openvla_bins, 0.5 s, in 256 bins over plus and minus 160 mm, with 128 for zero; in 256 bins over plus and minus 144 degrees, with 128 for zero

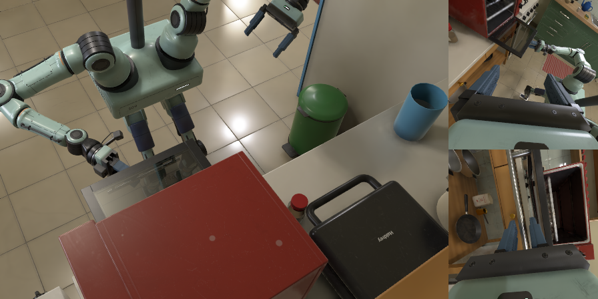R -268 86 1263, 83 49 -27, 6 -55 -83, 28. L 108 -302 1200, -63 77 10, -75 -64 18, 94. Camera 1072, 3 -58 -81

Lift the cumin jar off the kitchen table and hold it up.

100 93 112 135 127 126 75 141 140 133 100 172 136 239
